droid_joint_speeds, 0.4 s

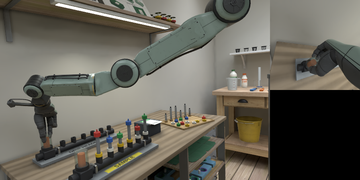R joints -20 56 36 -36 -82 77, 822 153 115, 0 0 -100, 58 -81 0, 38, tips 19 26 148, 31 82 150, 8 83 150, -13 52 67. Torso joints 655. Base. Camera 102 762 378, 40 -91 -10, -91 -40 -6

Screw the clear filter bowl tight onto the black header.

[0.03, -0.20, 0.40, 0.09, 0.08, -0.47, 0.64, -0.002, -0.021, 0.003, 0.001, 0.012, 0.001, 0.000, 0.015, 0.003, 0.000, 0.000, 0.000, 0.000, 0.000, 0.000, 0.000]
